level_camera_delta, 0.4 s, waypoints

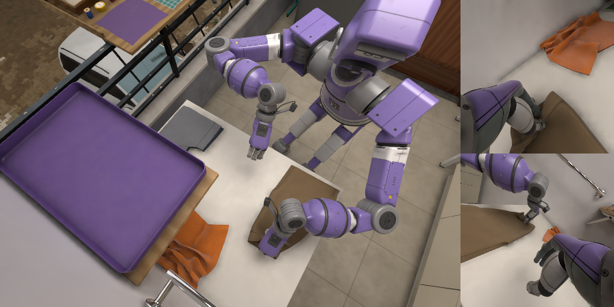R 96 797 367, -8 100 3, -25 1 -97, 40, tips 15 19 124, 21 74 125, 4 75 126, -13 75 121. L 120 918 54, 7 99 8, 53 -11 84, 0, tips 15 -33 125, 22 -49 125, 4 -48 126, -13 -47 122. Base. Camera 1739, -1 92 40, 100 1 0

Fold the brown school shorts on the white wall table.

R500500500t500500500i500500500m500501499r500500500 L498500497500500500499t500497497i499492500m500492499r499484502 B500500500
